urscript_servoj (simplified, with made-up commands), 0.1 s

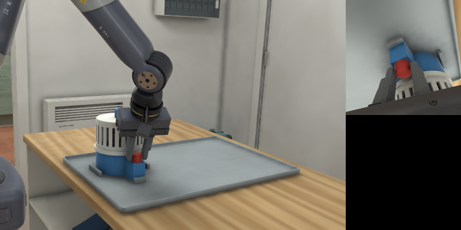R joints 20 33 106 33 50 -121, 428 -34 71, 9 41 -91, -98 22 1, 26. Torso joints 533. Base. Camera -19 -859 369, 54 82 -21, 84 -54 4
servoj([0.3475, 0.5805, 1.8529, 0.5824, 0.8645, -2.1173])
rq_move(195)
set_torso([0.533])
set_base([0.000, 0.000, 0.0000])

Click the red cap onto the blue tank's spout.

servoj([0.3485, 0.5879, 1.8512, 0.5838, 0.8600, -2.1212])
rq_move(156)
set_base([0.000, 0.000, 0.0001])
